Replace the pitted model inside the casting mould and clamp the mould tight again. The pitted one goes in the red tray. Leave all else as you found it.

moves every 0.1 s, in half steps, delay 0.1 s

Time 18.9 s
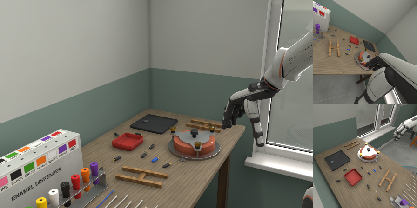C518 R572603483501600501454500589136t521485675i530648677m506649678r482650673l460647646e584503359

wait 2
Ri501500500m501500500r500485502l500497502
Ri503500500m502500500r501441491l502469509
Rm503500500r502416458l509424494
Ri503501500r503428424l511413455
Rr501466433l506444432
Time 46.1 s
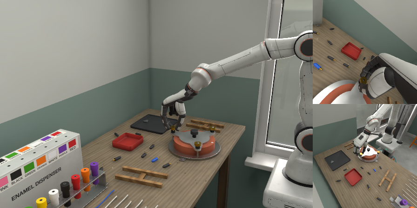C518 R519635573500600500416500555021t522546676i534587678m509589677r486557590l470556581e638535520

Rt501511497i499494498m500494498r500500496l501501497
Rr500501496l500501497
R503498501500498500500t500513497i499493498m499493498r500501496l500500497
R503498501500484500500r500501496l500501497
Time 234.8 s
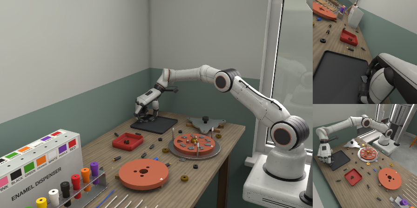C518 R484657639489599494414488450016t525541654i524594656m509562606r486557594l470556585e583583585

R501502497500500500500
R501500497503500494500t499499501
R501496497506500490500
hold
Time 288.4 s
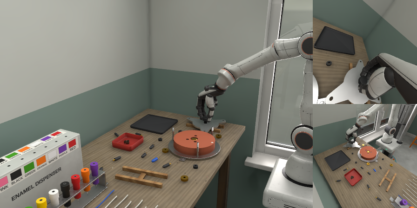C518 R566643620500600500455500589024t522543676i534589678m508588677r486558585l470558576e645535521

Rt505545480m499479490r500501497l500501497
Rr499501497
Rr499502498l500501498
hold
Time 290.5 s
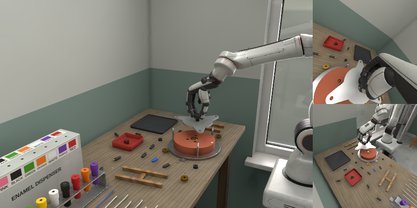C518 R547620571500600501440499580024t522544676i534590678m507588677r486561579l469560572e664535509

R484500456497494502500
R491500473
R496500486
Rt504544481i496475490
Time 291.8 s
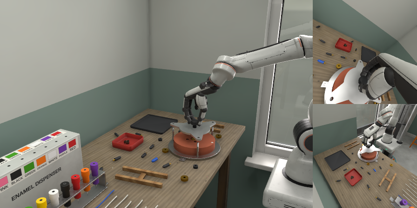C518 R542624560500600500437500578024t521544676i534590678m507588677r486561579l469560572e664535510

R502510499
R503506501
R501502502
R500502500
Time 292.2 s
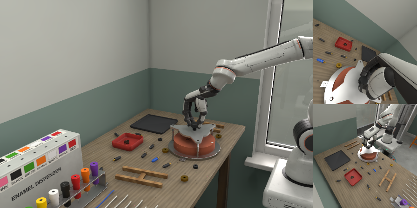C518 R542626560500600501438499578024t521544676i534590678m507588677r486561579l469560572e663535511

R502502499
R502502499
R503502501
hold
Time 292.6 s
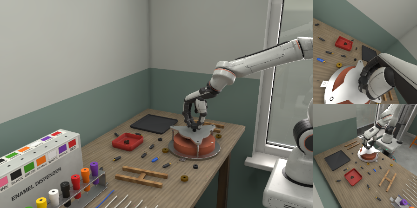C518 R542627560500600501438499578024t521544676i534590678m507588677r486561579l469560572e663535511

R501498502
hold
hold
hold
R502498499i496474490m501480491
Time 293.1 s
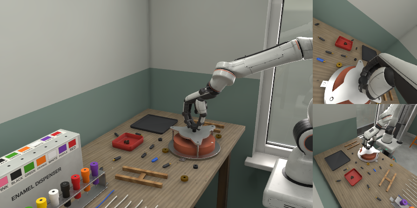C518 R542628560500600501438499578024t521544676i534590678m507588677r486561579l469560572e663535511

R502502499
R502506499
R502510499
R500510500
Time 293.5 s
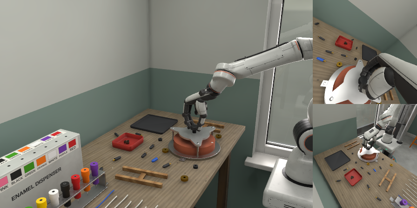C518 R542630560499600501438499578024t522544676i534589678m509589677r486561579l469560572e662535511

R500508500
R500508500
R502510499
R502512499
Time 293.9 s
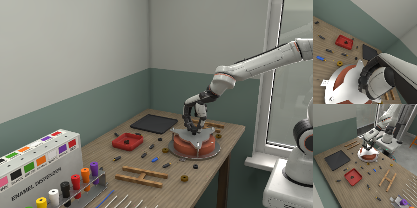C518 R542632560499600501438499578024t522543676i534589678m509588677r486561579l469560572e662535511

R501516502
R501512502
R500504500
R500500500
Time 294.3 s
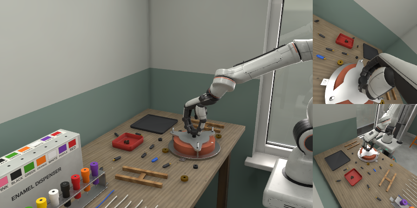C518 R542635560499600501438499578024t522544676i534589678m509589677r486561579l469560572e661535511

hold
R500500500500500500500
Rt504544481i496473490m499480492
hold
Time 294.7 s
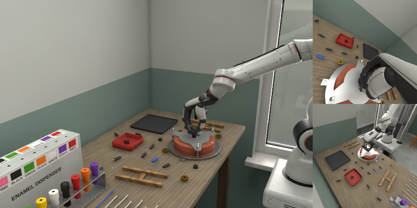C518 R542635560500600501438499578018t522547675i534586677m509585676r486562579l469560572e660535511

R502502499t502533488i497481494m499486495
Rt500511497i498495498m500496498
Rt500499500i499502500m500501500
Rt500499500i499502500m500502500
Rt500499499i499502499m500502499
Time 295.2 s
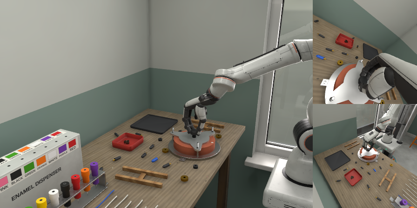C518 R542635560499600501438499578022t522545676i535588678m509587677r486562579l469560572e661535511

Rt500499499i499502499m500502499
Rt500495500i499505500m501505500r500499502l500499502
Rt500488501i499513501m501512501
Rt499485501i499516501m500515501r500497508l501497507
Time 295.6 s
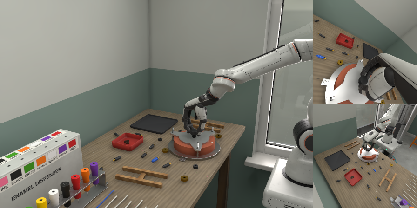C518 R542635560500600501438499578028t522542675i534592677m509591677r486561579l469559572e660535511

Rt500491500i500510500m500511500r500498505l501498504
Rt500498500i500501500m499503500r500498509l501498508
Rm500498500r500499507
Ri500497500r500499507l501499506
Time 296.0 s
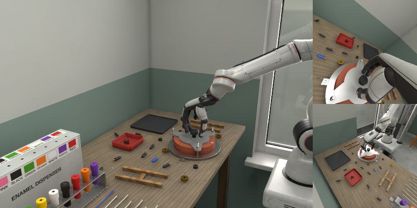C518 R542635560500600501438499578053t521530676i533604678m509604678r486558588l469556580e660535511

Rr500500503
Rr500500502
hold
R501496502
R501476502
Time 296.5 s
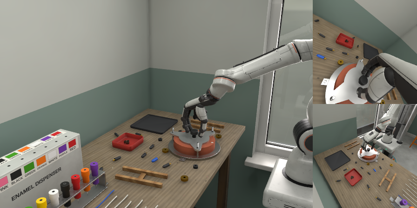C518 R542635560500600501438499578050t521531676i533602678m509602678r486558594l470555585e660535511

R500458500
R502466499
hold
hold
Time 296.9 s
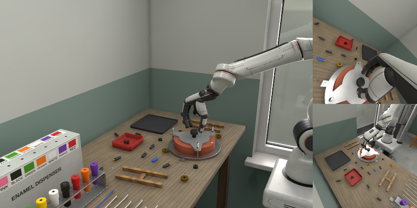C518 R542629560500600501438499578050t521531676i533602678m509602678r486558594l470555585e663535511

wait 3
Rt500495501i500507502m499494497
Rt499481503i496522504m498476482
Rt500467502i492536501m498465459
Rt501465499i493532498m500468438
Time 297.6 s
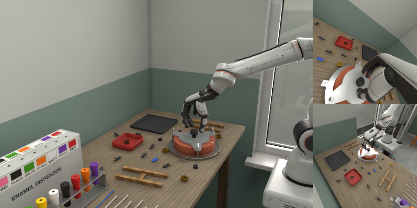C518 R542629560500600501438499578061t521519679i531617681m508586667r486558594l470555585e663535511

Rt501472496i492524495m501483453
Ri497512496m501496472
Ri497506498m501500490
hold
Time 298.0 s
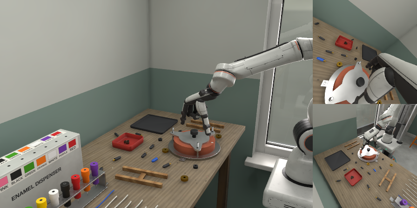C518 R542629560500600501438499578096t522487676i523647677m508561611r486558594l470555585e663535511

hold
R501486502t500501500i499498500m500500499
R501476502t500506501i499493502
R498476501t499512501i499489501
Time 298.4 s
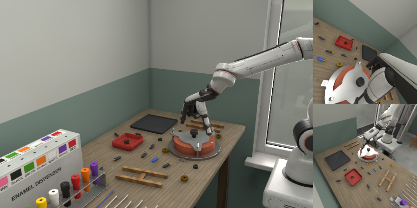C518 R542627560499600501438499578098t522486676i522647677m509562606r486558594l470555585e663535511

R497482502500496500500t500515501i500485501
R491486508500488500500t500513500i500487500
R485490514500480500500t500512500i500488500
R476496519498472501500t500512500i500487500
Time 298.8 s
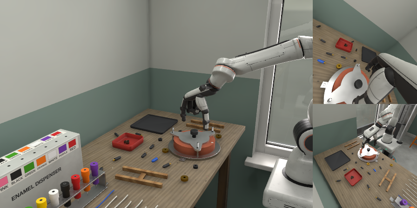C518 R541624561500600501433499574072t522502677i521630678m509562606r486558594l470555585e662535510

R470496520499468503500t500513500i500487500
R469498523499466503500t500512500i500488498
R471502522501466502500t500509498i500488489
R471504522502466503500t500509493i501488483
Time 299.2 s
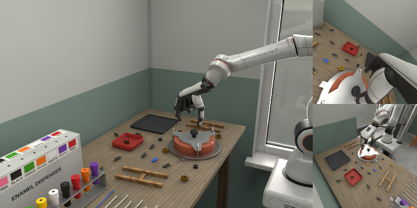C518 R535624565500600500419499559052t522516677i521616678m509562606r486558594l470555585e658534511

R471504522500466504500t500509485i502489481
R469504523500466504500t501508484i502490489
R469508523499466503500t500502492i502489495
R471510522499466503500t501505491i501494499
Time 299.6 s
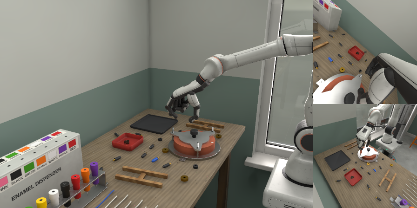C518 R527625570498600502406498533030t523529661i524598657m509562606r486558594l470555585e648534516

R471512522498466504500t502510494i501495500
R469512523499466505500t502512494i500495500
R469514523499466505500t501509498
R471516522499466503500t500504500i500497500
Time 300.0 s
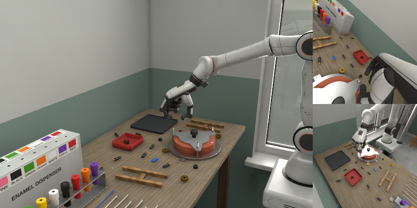C518 R521628575497600501400497508016t524539654i525591657m509562605r486558594l470555585e637536523

R471520522499466503500
R470524520498466504500t500501500
R471526522498468504500t500502500
R471532522499468503500t500499500
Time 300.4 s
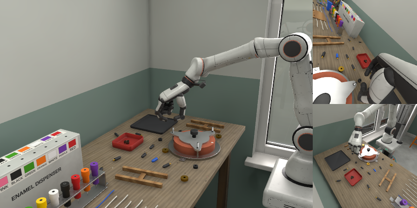C518 R514632580495600499402495482013t524542654i525590657m509562605r486558594l470555585e625540533

R474536520499470503500t501503499i501495498m500500498r500500498l500500498
R480538517499474503500t500502500i500499500m500500501r500499500l500501500
R484536512499480503500t501504499i501496499m500500499r500500499l500500499
R489534509498486501500t500500501i499502501m500500501r500500501l500500501
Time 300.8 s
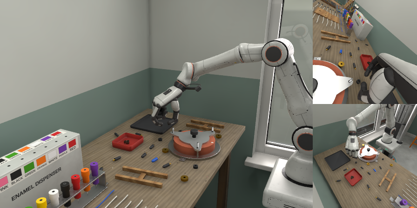C518 R508640584495600498408494461009t524544654i525588656m509561605r486557593l470556584e615546542

R492532507500492500500
R498526504501496502500
R500520500
R502514499
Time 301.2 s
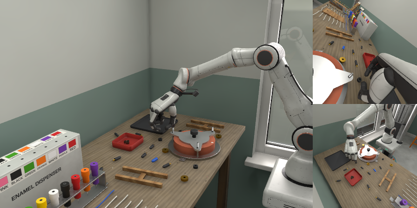C518 R506647585495600498411494455010t524544655i525589657m509562605r486557594l469555585e612549545

R500508500500500500500
R500504500
hold
hold
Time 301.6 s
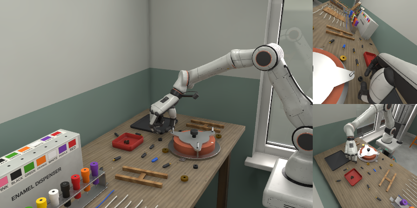C518 R506649585495600497411494455010t524544655i525589657m509562605r486557594l469555585e612550546

hold
R503498501
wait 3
R493510488
R485522479
R488532484
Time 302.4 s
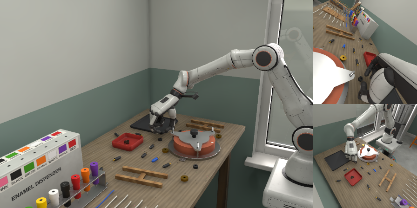C518 R505651583495600497411494455010t524544655i525589657m509562605r486557594l469555585e610550545

R496532493
R502520499
hold
hold
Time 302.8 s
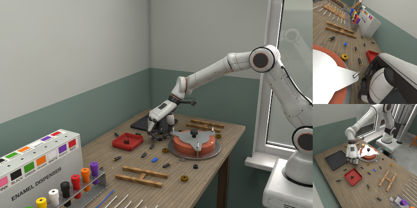C518 R504657582495600497411494455010t524544655i525589657m509562605r486557594l469555585e609551546

hold
hold
Rt500506500i501495500
hold
Ri501495500
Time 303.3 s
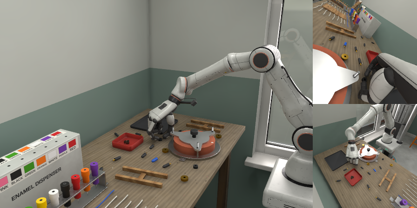C518 R504656582495600497411494455004t524548655i525586657m509561605r486557594l469555585e609551546

Rt500503500i500495500
Ri500495500
Rt500498499i500499499
Rt500503497i501495496m500500499r500500498l501500499
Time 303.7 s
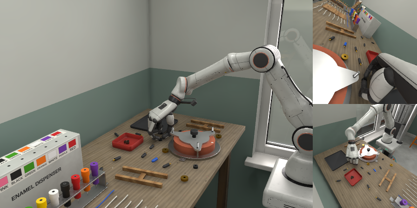C518 R504656582495600497411494455002t524550655i525583658m509561605r486557594l469555585e609551546

Rt501508495i502491494m500500496r500500496l501501496
Rt501512494i502488494m500500495r500500496
Rm500500495r500500496l501501496
Rt501513494i502487494m500500495r500500496l501501497
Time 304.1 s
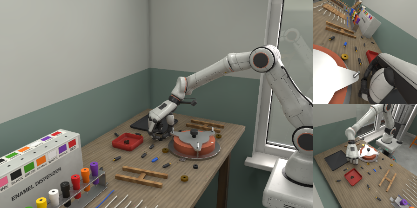C518 R504656582495600497411494455002t524549654i526582656m509561600r486557589l470556581e609551546

Rm500500496r500500496l501501497
Rm500500496r500501496l500501497
Rm500500496r500501496l500501497
hold
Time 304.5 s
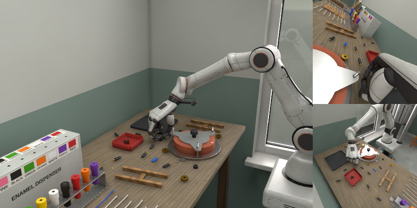C518 R504656582495600497411494455002t524549655i526582657m509562595r486558585l470558576e609551546

Rm500500496r499501496l500501497
hold
Rm500501497l500501497
Rm500502498r500502498
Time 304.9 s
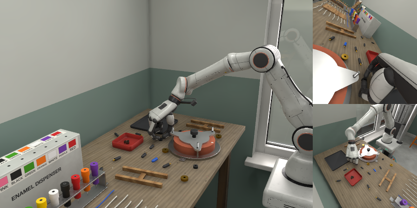C518 R504656582495600497411494455002t524549655i526582657m509562590r486559581l469559573e609551546

hold
hold
R504484500
R508466498
R518450494
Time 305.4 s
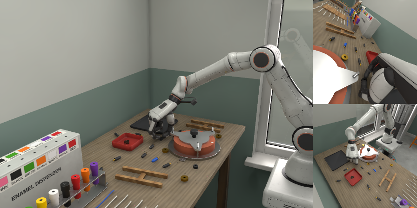C518 R504653582494600497411494456003t524549655i526582657m509564589r486560580l469559572e610550545

R527442491500498500500
R535436489
R540436486
R539446487
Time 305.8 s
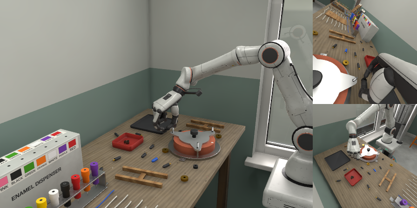C518 R510642580494600498411494455003t524549655i526582657m509564589r486560580l469559572e616546541

R532458488
R523474491
R517484493
R510492497
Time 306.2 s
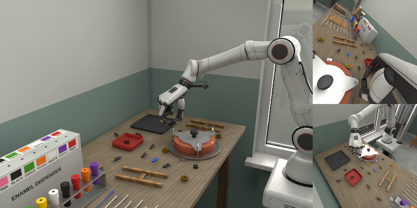C518 R516634577494600498411494455003t524549655i526582657m509564589r486560580l469559572e623541536

hold
hold
hold
hold
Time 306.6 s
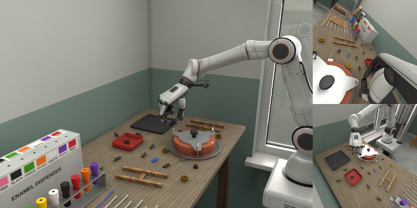C518 R516634577495600497411494455003t524549655i526582657m509564589r486560580l469559572e623541536

hold
hold
hold
hold
R503498498
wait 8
R508500490
R514500480
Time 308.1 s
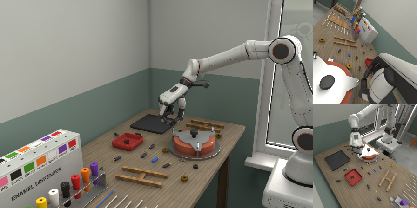C518 R517634577495600497411494455003t524549655i526582657m509564589r486560580l469559572e624541536

R513502483
R507504491
R502506496
R503504498
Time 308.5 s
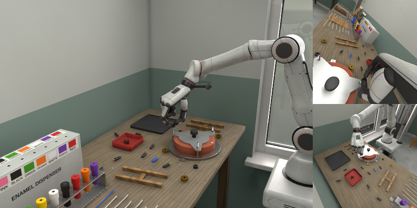C518 R518635574494600498411494455003t524549655i526582657m509564589r486560580l469559572e625540534

R502504499
hold
R502504499
hold
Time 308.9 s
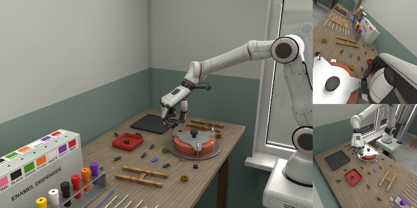C518 R518636574495600497411494455003t524549655i526582657m509564589r486560580l469559572e625540534

R503502501
hold
hold
hold
R502504499
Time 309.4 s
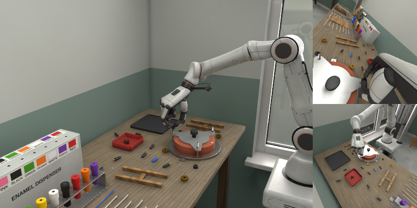C518 R519637574495600497411494455003t524549655i526582657m509564589r486560580l469559572e625540535

R502510499
R502514499
R503512501
R504510500
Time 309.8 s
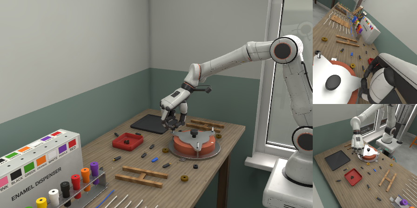C518 R518640574495600497411494455003t524549655i526582657m509564589r486560580l469559572e624541535

R504510500
R502510499
R502510499
R503506501
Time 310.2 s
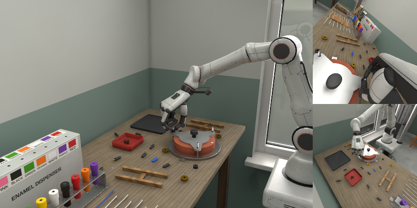C518 R518642574495600497411494455003t524549655i525582657m509564589r486560580l469559572e624541536

R503502501
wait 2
Rt501507497i501493497
Rt501500500i500499500
Rt500499500i500501500
